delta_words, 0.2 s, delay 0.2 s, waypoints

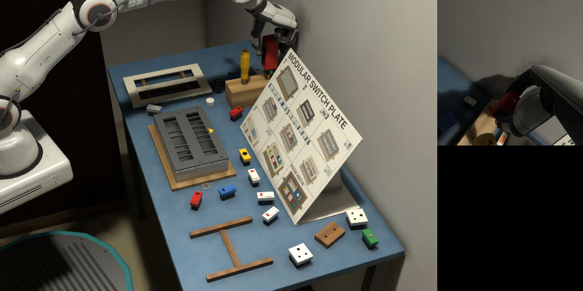R 160 967 1516, -2 100 2, 89 1 45, 54, tips 29 28 177, 33 104 178, 8 102 177, -15 60 81, -32 58 74. Base. Camera 1155, 0 67 74, 100 1 0

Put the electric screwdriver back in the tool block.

R left 1 up 49 tipaway 0 open 13t493494500i501506500m500509500r500497512l502497509
